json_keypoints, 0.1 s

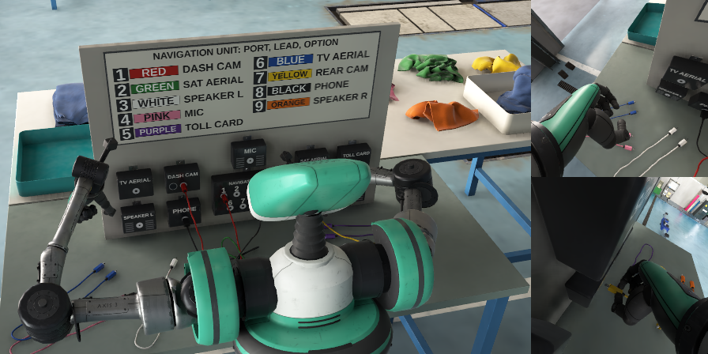R 584 -209 62, 24 1 -97, 5 -100 0, 2, tips 18 35 107, 19 57 108, 7 45 63, -10 42 56, -22 41 51. L 459 397 247, 11 -41 -91, -61 -74 26, 12, tips 17 -28 107, 17 -66 108, 6 -44 75, -10 -40 66, -22 -39 59. Base. Camera -889 367 1272, 79 -23 -57, -25 -97 3
{"right": {"points": [554.6, -210.7, 178.5, 583.1, -198.3, 62.1, 584.2, -219.9, 62.0], "thumb": [17.7, 34.7, 106.7], "index": [18.5, 57.3, 108.1], "middle": [6.5, 45.4, 62.6], "ring": [-9.9, 42.1, 56.1], "little": [-21.7, 41.5, 51.0]}, "left": {"points": [446.3, 445.5, 356.1, 449.5, 384.8, 251.3, 469.1, 408.6, 243.0], "thumb": [17.5, -27.9, 106.6], "index": [17.4, -66.0, 107.5], "middle": [6.3, -43.6, 74.7], "ring": [-10.1, -40.5, 66.2], "little": [-21.6, -38.9, 59.4]}, "base": [0.0, 0.0, 0.000]}

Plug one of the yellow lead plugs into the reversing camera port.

{"right": {"points": [555.4, -210.7, 178.0, 584.3, -199.1, 61.7, 585.3, -219.0, 61.7], "thumb": [19.7, 54.4, 94.0], "index": [22.3, 39.4, 95.0], "middle": [6.6, 45.0, 63.0], "ring": [-10.1, 42.4, 55.9], "little": [-21.3, 41.3, 51.3]}, "left": {"points": [446.3, 445.5, 356.1, 449.5, 384.9, 251.3, 469.0, 408.5, 243.1], "thumb": [17.4, -27.5, 106.5], "index": [16.8, -66.7, 107.3], "middle": [6.2, -43.3, 75.1], "ring": [-10.1, -40.5, 66.0], "little": [-21.3, -39.4, 58.9]}, "base": [0.1, -0.1, 0.000]}
